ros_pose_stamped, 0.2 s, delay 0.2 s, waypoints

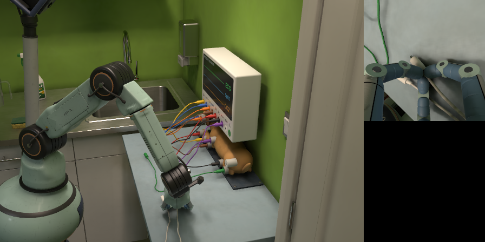R 403 -169 14, 15 58 -80, -20 -78 -60, 5, tips 0 -11 130, 9 4 133, -10 4 132. Camera 130 -1302 887, 23 88 -43, 97 -25 -1
pose: {position: {x: 0.4033, y: -0.1692, z: 0.0143}, orientation: {x: -0.942, y: 0.119, z: -0.039, w: 0.311}}
gripper: {position: 0.0047}
thumb: {thumb_x: 0.0000, thumb_y: -0.0111, thumb_z: 0.1304}
index: {index_x: 0.0087, index_y: 0.0038, index_z: 0.1326}
middle: {middle_x: -0.0098, middle_y: 0.0039, middle_z: 0.1323}

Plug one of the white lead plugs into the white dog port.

pose: {position: {x: 0.4034, y: -0.1693, z: 0.0320}, orientation: {x: -0.941, y: 0.119, z: -0.040, w: 0.313}}
gripper: {position: 0.0000}
thumb: {thumb_x: 0.0000, thumb_y: -0.0107, thumb_z: 0.1309}
index: {index_x: 0.0049, index_y: 0.0024, index_z: 0.1302}
middle: {middle_x: -0.0061, middle_y: 0.0039, middle_z: 0.1304}
